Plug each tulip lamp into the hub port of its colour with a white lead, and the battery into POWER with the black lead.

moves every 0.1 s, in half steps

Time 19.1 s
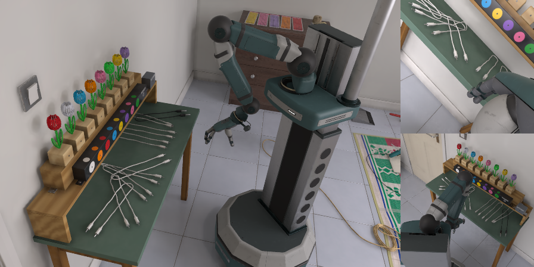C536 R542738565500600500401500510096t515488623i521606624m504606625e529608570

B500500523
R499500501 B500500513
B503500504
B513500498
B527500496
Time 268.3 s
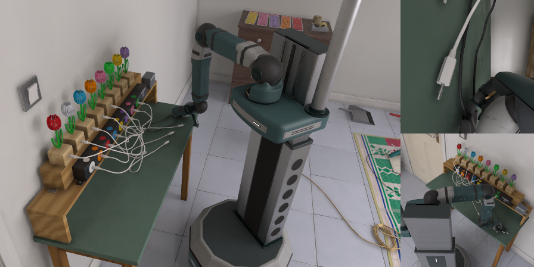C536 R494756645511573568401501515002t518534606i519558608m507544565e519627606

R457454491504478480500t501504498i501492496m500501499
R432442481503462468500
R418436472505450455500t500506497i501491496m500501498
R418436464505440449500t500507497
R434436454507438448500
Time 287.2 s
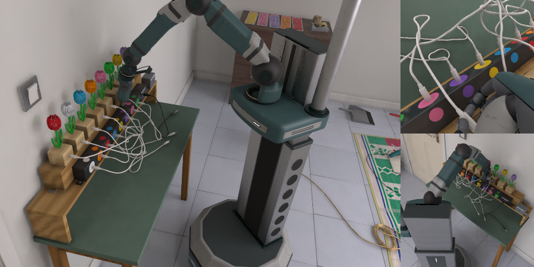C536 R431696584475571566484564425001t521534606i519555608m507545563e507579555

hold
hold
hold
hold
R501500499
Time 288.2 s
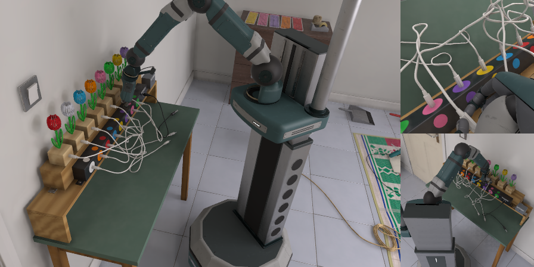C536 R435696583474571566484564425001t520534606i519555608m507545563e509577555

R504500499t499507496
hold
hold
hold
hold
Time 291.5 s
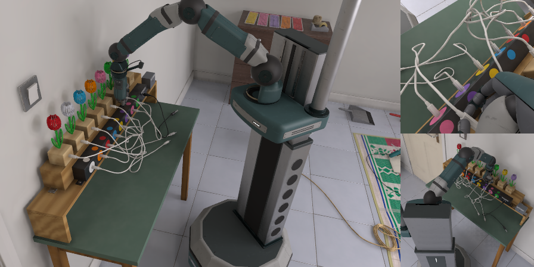C536 R434697584506580560486560422001t519535606i519555608m507545563e501588557

hold
hold
hold
R500500503501504507500
R501500504503508516500
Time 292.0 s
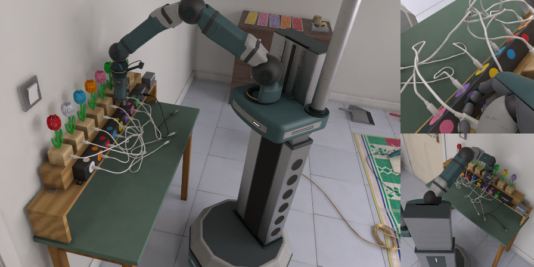C536 R434698584505579561484561422001t518534607i522554607m507545563e502587557

R501500504503510519500
R501500501503508519500
R500498500502504511500
hold
hold
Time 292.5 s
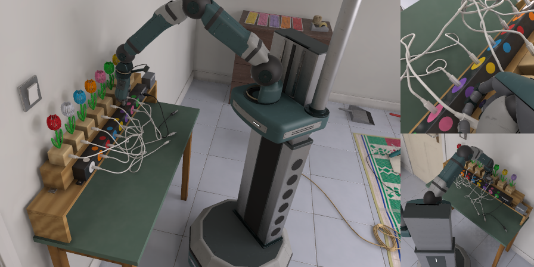C536 R434697585499578562472560425001t518534607i522554607m507545563e505582557

hold
Rt502507496i499493496
R500500500
hold
hold
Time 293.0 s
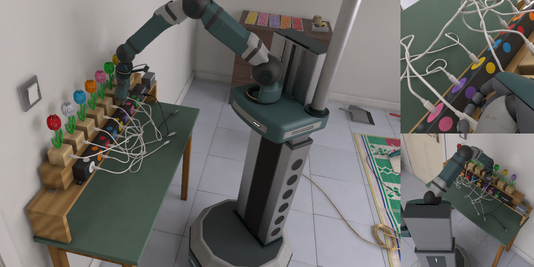C536 R434697585499578562473560425001t519534607i520554607m507545563e504583557

hold
hold
hold
hold
hold
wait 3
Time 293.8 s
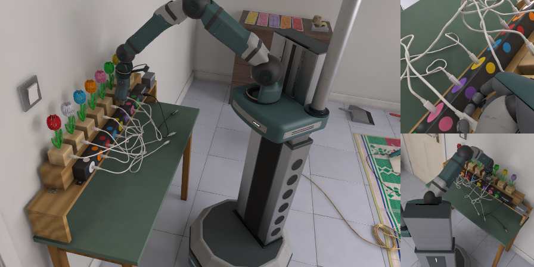C536 R434697585499578562473560425001t519534607i520554607m507545563e504583557

hold
hold
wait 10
R499504499
R497506497
R494504497
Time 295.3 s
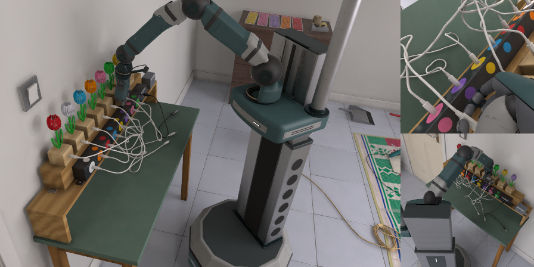C536 R433698584499578562473560425001t519534607i520554607m507545563e504583557

R492500500
R492498500500500497500
R494496500499500493500
R496494498496500487500
R497492497497500484500t500508496i501493497
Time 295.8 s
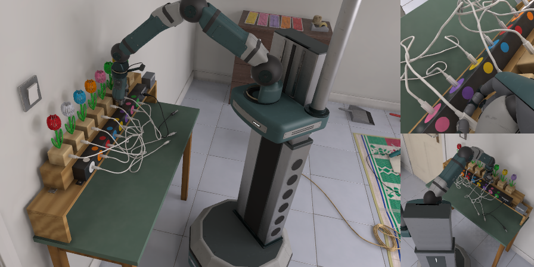C536 R432697584505579561477560424001t520534607i520554607m507545563e502586557

R497492497496500487500
R497494500498500489500
R496498501499500496500
R496502501
hold
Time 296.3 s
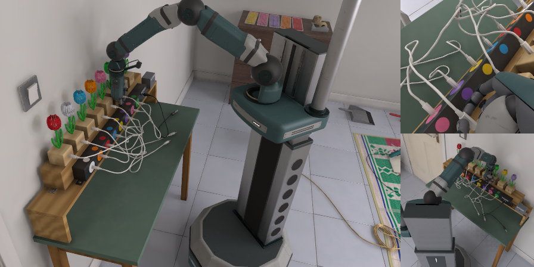C536 R432696584509580560480560423001t520534606i521555608m507545563e500589557

R497500500
hold
hold
R499502499t499511494i500490493
Ri501489493
R492502500t500513493i500487492
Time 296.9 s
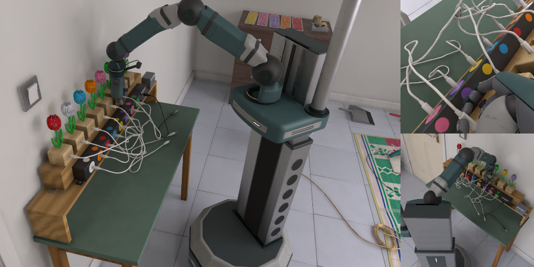C536 R431697584509580560480560423001t520534606i522554608m507545563e500589557

R487500501
R486498502
hold
hold
R494500503
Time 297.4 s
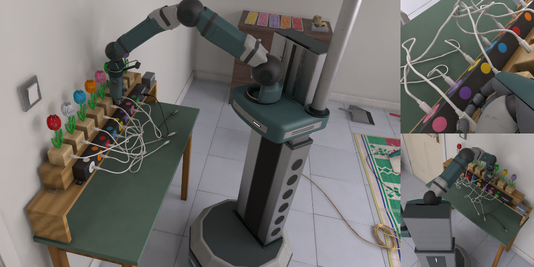C536 R430697584509580560480560423000t520534606i519554608m507545563e500590557

R494500503500498503500t499513494i502488494
R496498501504488510500t499512494i502489494
R497496500508478520500t499511494i502490494
R499498499511468527500t499510495
R500498500517462531500i501490494
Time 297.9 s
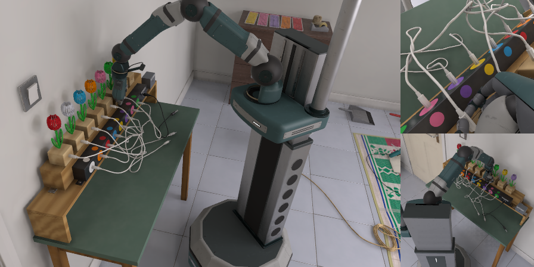C536 R430697584489576564484562423000t520534606i519554608m507545563e504584556

R500496500518464529500
R501498499515472522500
R501500499508484512500t499509496
hold
R501502499500500500500
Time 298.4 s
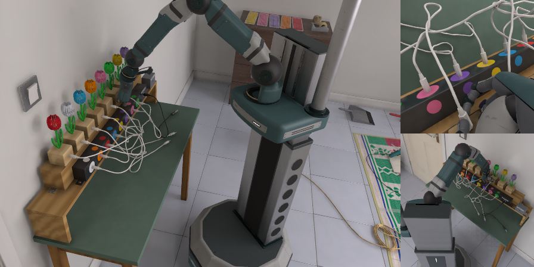C536 R429696584463565566489567427000t519534606i524554609m507545563e508578555

hold
hold
hold
R499500499
Rt501511494i498489492
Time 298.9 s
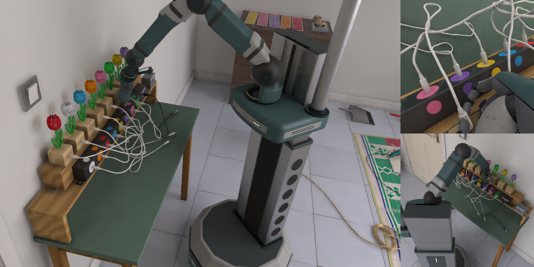C536 R429696584464566566489567427000t519534606i524554609m507545563e508578555

Rt502520488i499482486m500499501
R499500496t504528480i503475477
R493498498
R487496501t503528480i506474477
Rm500501499
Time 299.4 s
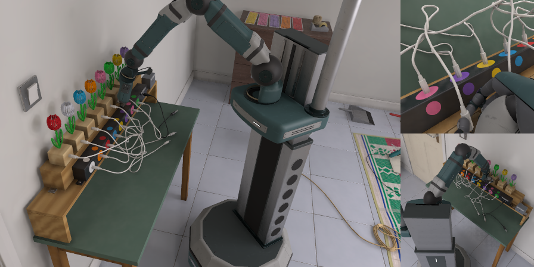C536 R429697584464566566489567427000t520536606i519554608m507544564e507579555

Rt502527481
hold
R490494501
hold
R487492504
R484490506
R480490508
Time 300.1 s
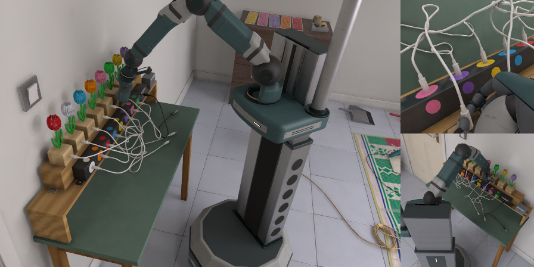C536 R428696584464566566489567427000t521537605i519555609m507545563e507579555

R477492507
R478492506
R480492505
R481492506
hold
R481492503t500522486i505477482
R490492501t500509496i502490495
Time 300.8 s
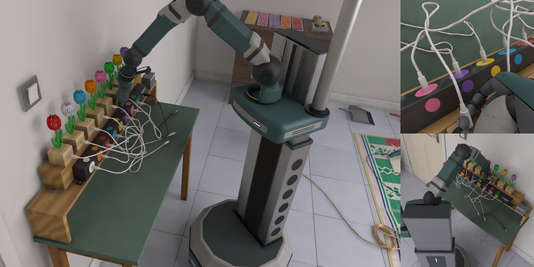C536 R428696584464566566490567427000t522537605i519555609m507545563e507579555

R499492501t500499500i500501500
R501494501t500497501i500502500
R501498501t500495500i498503499
R503502500499504501500t498492501i498508498m500499505
R509504498497506500500t496493501i497508498m500499506
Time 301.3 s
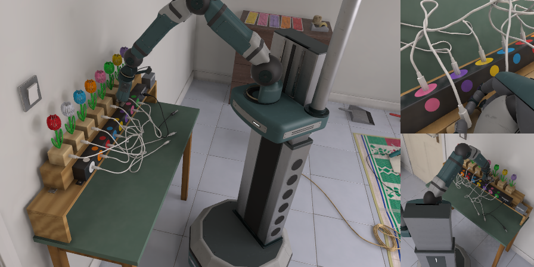C536 R428696584464566566487567427009t521529606i519562608m507544565e507578555

R511506498496508498500t496499501i497505499m499500506
R511506498497508500500i499500500m499500506
Rm500499505
Rm500500502
Rm500500502
hold
Rt500504500i501495500
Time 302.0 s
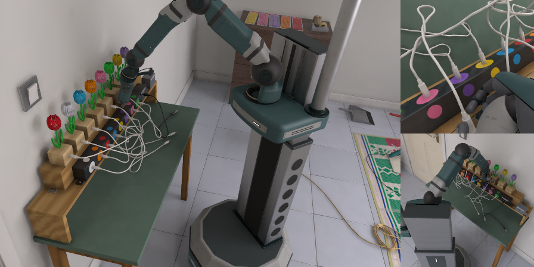C536 R430697584467567567485566426009t518530607i518564608m506544573e508578555

hold
Ri501495500
Rt499498500i500495500
Rt499497499i500495500
Ri501495500
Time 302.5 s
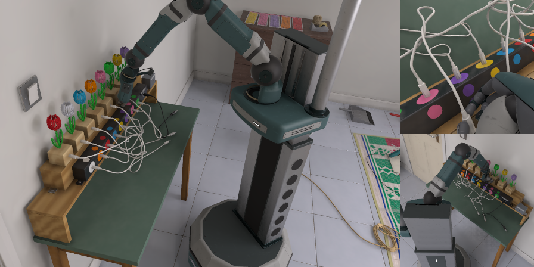C536 R430697584467567567485566426004t517531607i518557608m506544574e508578555

Ri500497499
Rt501503499i501497498
Rt501507497i501495496m500500497
Rt501509496i501493495
Rm500500497
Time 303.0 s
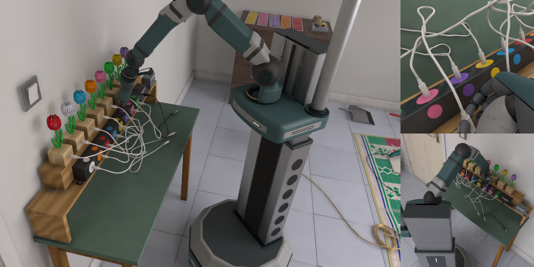C536 R430697584467567567485566426001t518534605i519555607m506544572e508578555

Rt501507498i502491496m500500497
Rm500500497
Rt500506497i502491495m500500497
Rm500500497
hold
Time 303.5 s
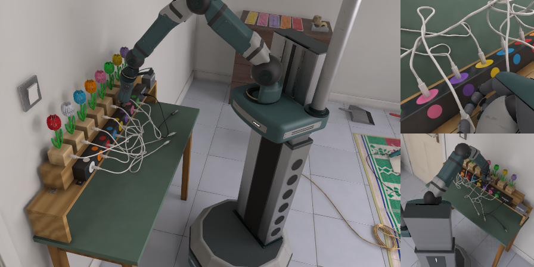C536 R430697584467567567485566426000t518534606i520555608m506544567e508578555

R503500500m500500497
hold
hold
R497498500m500501498
R494498500t502514492i502485489m500501500
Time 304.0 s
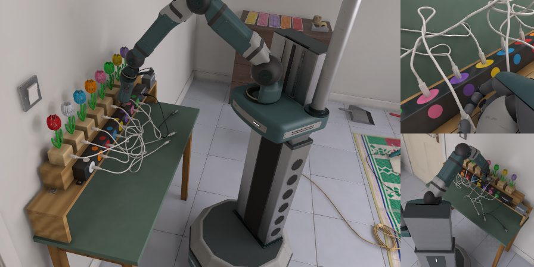C536 R430697584467567567485566426000t518534606i520555608m506544564e508578555

Rt503522485i504478481
R496498501t503526482i505475478
Rt503526482i506474478m500500499
hold
hold
R493496501t503526482
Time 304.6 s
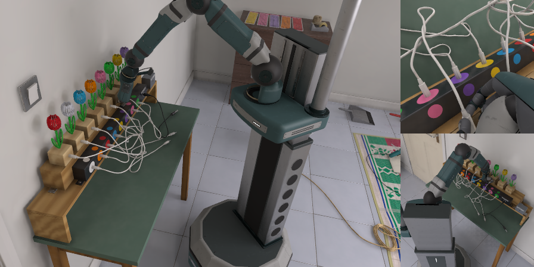C536 R430697584468567567485566426000t518536605i519555608m506545563e508578555

R490496504500502500500
hold
hold
R489494502
R486494502
hold
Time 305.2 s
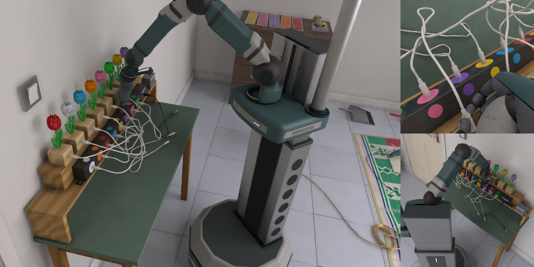C536 R430697584469568566485565426000t519536605i519555608m506545563e507578555

hold
hold
R484494503
R483494505
hold
R486496505
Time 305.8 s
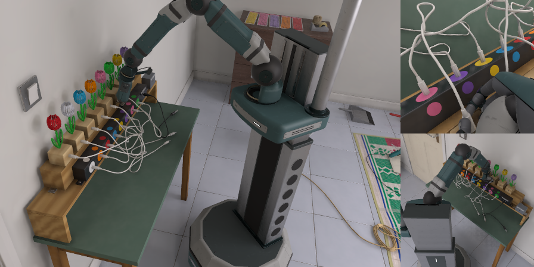C536 R429696584468568566485566426000t519536605i519555608m506545563e507579555

Rt503525483i507473476
hold
hold
hold
R496494501
R500494500
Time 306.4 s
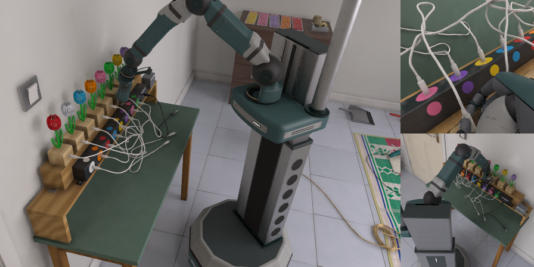C536 R429696585468568567485566426000t518536605i519555608m506545563e507579555

R503496500
R504494499
hold
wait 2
Rt503520488i505478483
Rt501507496i502491495
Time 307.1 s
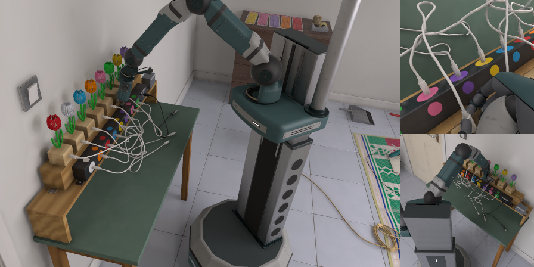C536 R429696585468568567484566426000t517536605i519555608m506545563e508578555

Rt500499500i500501500
Rt500497500i499503500
Rt500495500i499504499
Rt499483500i497517498m500499505
Rt500487501i498518497m500498507
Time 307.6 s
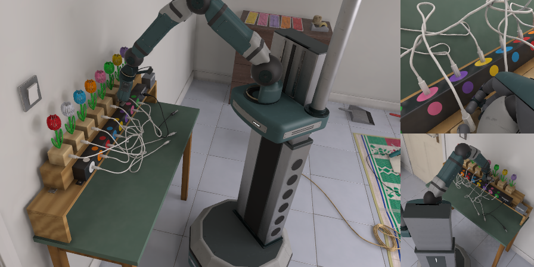C536 R429696585468567567484566426016t516525606i517567608m506544566e508578555

Rt500493501i498512499m500498508
Ri500502500m500500506
Rt500501500i500498501m500501504
hold
hold
Ri500499500m500500501
